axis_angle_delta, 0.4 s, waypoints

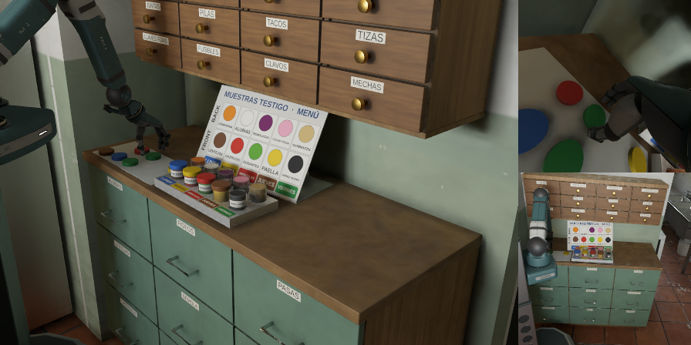R 269 474 884, 0 0 -100, 43 90 0, 58, tips 15 10 124, 21 83 125, 4 83 125. Base. Camera 1117 -1047 1500, -28 88 -38, 95 30 0

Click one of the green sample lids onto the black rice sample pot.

position: 0.0 0.0 -1.9; rotation: 0.19 0.85 0.50 0.1; gripper: 3.3; thumb: 0.0 1.3 0.0; index: 0.0 -1.3 0.0; middle: 0.0 -1.2 0.0
base: 0.0 0.0 0.0
